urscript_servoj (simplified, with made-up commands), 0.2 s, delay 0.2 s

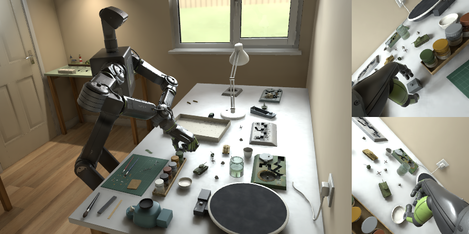R joints 27 97 -59 128 33 -43 73, 360 -402 903, -1 0 -100, 99 -17 -1, 12, tips 18 28 107, 17 66 108, 6 44 74, -10 40 66, -21 38 59. L joints 54 1 -103 95 16 -72 79, 338 -148 780, 0 1 -100, -86 51 0, 48, tips 15 -15 124, 24 -78 125, 7 -78 125, -10 -40 66, -21 -39 60. Torso joints 464. Base. Camera 330 -1486 1567, 0 91 -41, 100 -3 -7
right: servoj([0.4673, 1.6876, -1.0223, 2.2378, 0.5846, -0.7445, 1.2719])
right: rq_move(223)
right: set_thumb([0.018, 0.028, 0.107])
right: set_index([0.017, 0.066, 0.108])
right: set_middle([0.006, 0.044, 0.074])
right: set_ring([-0.010, 0.040, 0.066])
right: set_little([-0.021, 0.038, 0.059])
left: servoj([0.9396, 0.0156, -1.8029, 1.6535, 0.2712, -1.2553, 1.3832])
left: rq_move(127)
left: set_thumb([0.015, -0.015, 0.124])
left: set_index([0.024, -0.078, 0.125])
left: set_middle([0.007, -0.078, 0.125])
left: set_ring([-0.010, -0.040, 0.066])
left: set_little([-0.021, -0.039, 0.060])
set_torso([0.464])
set_base([0.000, 0.000, 0.0000])

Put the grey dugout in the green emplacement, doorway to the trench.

right: set_ring([-0.010, 0.040, 0.065])
left: servoj([0.9319, 0.0142, -1.8064, 1.6433, 0.2623, -1.2475, 1.3856])
left: rq_move(145)
left: set_thumb([0.015, -0.020, 0.124])
left: set_index([0.024, -0.073, 0.125])
left: set_middle([0.007, -0.073, 0.125])
